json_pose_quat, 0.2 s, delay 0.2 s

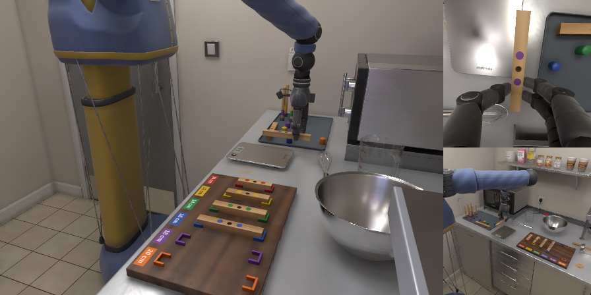R 767 -178 84, 1 1 -100, 9 100 1, 16, tips 0 -21 176, 15 18 177, -15 18 178. Base. Camera 808 -1371 498, -25 89 -38, 96 27 0
{"arm": {"position": [0.767, -0.178, 0.084], "rotation": [0.004, 0.045, 0.999, 0.007], "gripper": 0.016, "thumb": [0.000, -0.021, 0.176], "index": [0.015, 0.018, 0.177], "middle": [-0.015, 0.018, 0.178]}, "base": [0.000, 0.000, 0.000]}

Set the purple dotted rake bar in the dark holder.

{"arm": {"position": [0.752, -0.283, 0.087], "rotation": [0.003, 0.042, 0.999, 0.007], "gripper": 0.002, "thumb": [0.000, -0.005, 0.169], "index": [0.015, 0.007, 0.173], "middle": [-0.015, 0.005, 0.173]}}
